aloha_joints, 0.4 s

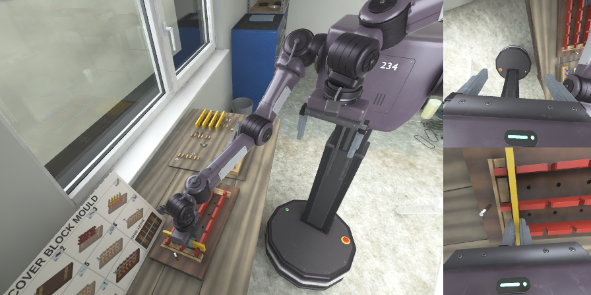R joints 41 6 6 39 -3 -81 70, 634 -305 74, 0 0 -100, -97 -26 0, 8. L joints 159 4 -126 110 -34 55 -157, 376 -24 479, 0 0 -100, 0 -100 0, 110. Torso joints 854. Base. Camera 854 46 854, -58 -47 -66, -60 80 -5
[2.778, 0.064, -2.193, 1.928, -0.602, 0.956, -2.745, 1.00, 0.718, 0.102, 0.100, 0.686, -0.057, -1.408, 1.224, 0.07, 0.854, 0.000, 0.000, 0.000]

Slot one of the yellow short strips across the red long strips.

[2.778, 0.065, -2.193, 1.929, -0.602, 0.956, -2.745, 1.00, 0.752, 0.105, 0.093, 0.581, -0.048, -1.334, 1.218, 0.00, 0.854, 0.000, 0.000, 0.000]
